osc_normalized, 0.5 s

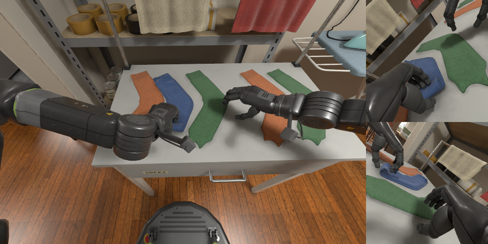R 474 -173 863, 29 35 -89, 58 68 45, 47, tips 15 16 125, 21 78 125, 4 78 125, -12 78 122, -28 80 110. L 423 36 841, 21 -6 -98, -93 29 -22, 31, tips 15 -24 125, 21 -70 126, 4 -70 125, -13 -71 122, -28 -72 109. Base. Head 0 46. Camera 154 -1 1251, 57 0 -82, 0 -100 0

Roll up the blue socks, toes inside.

[0.000, 0.000, 0.000, 0.000, 0.000, 0.000, 0.01, 0.000, 0.000, 0.000, 0.000, 0.000, 0.000, 0.000, 0.000, 0.000, 0.000, 0.000, 0.000, 0.000, 0.000, 0.000, 0.027, -0.012, 0.006, 0.000, 0.000, 0.000, 0.78, 0.001, -0.034, 0.000, 0.000, 0.050, 0.002, 0.000, 0.038, 0.001, 0.000, 0.040, 0.000, 0.005, 0.046, 0.000, 0.000, 0.000, 0.000, 0.000, 0.000]
